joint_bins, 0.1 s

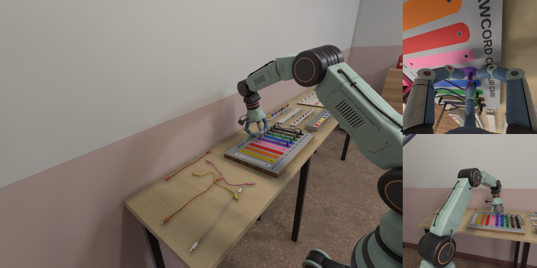R joints 21 32 71 -6 74 25, 500 -234 36, -21 -11 -97, 71 -70 -7, 23, tips 0 -19 133, 18 11 133, -16 9 133. Torso joints 87. Base. Camera 53 584 495, 66 -62 -42, -72 -69 -9

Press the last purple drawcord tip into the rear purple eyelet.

133 122 138 140 117 136 38 128 128 128 128 128 128 128 128 128 128 128 128 128
